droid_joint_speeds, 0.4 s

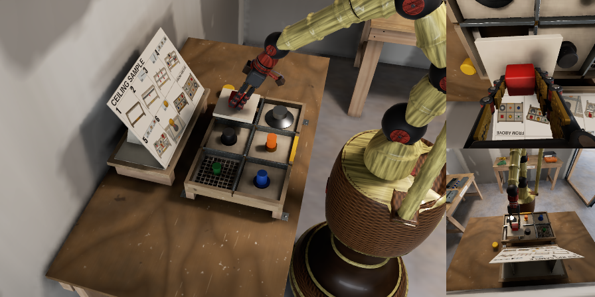R joints 11 -15 44 102 10 23 -21, 574 -85 996, 44 -2 -90, -2 100 -4, 51. Torso joints 163. Base. Camera 281 985 1978, 21 -63 -75, -96 -29 -2

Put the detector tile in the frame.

[0.18, 0.05, 0.11, -0.05, 0.24, -0.10, -0.38, 0.68, 0.000, 0.000, 0.000, 0.000]
